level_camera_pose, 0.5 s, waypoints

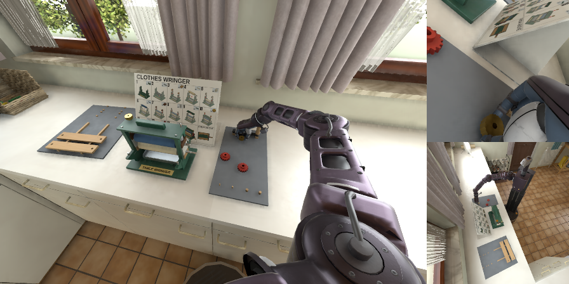R 141 538 547, 0 100 0, -93 0 38, 11, tips 12 23 104, 13 56 105, 6 36 56, -8 34 51, -18 34 46. Base. Head -28 46. Camera 561, 0 72 69, 100 0 0
R535634387500600500407500538011t500500500i500500500m500500500r500500500l500500500 B500500500 E500500

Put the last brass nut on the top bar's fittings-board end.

R532621385500600500407500536000t501517495i502483495m500501497r500501497l500501497
